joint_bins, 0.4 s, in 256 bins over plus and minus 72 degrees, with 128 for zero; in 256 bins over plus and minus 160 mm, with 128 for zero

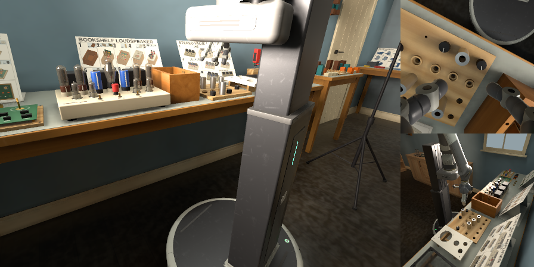R joints 77 25 34 133 -37 34 -127, 322 -269 1002, -1 1 -100, -14 99 2, 55, tips 0 -40 176, 30 125 157, 0 38 178, -30 125 157. Torso joints 884. Base. Camera -289 625 1086, 57 -71 -41, -77 -64 4

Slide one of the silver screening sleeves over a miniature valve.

115 143 108 128 114 108 146 93 128 128 128 128 128 128 128 128 128 128 128 128 128 128 128 128
